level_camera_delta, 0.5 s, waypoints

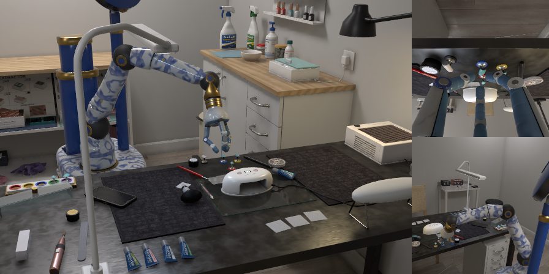R 59 617 1531, 18 83 -53, 95 -27 -11, 24, tips 0 -20 147, 17 10 147, -17 10 146. Base. Camera 1418, 0 35 94, 100 0 0

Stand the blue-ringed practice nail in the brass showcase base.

R507527484500502500501t500500500i500500500m500500500
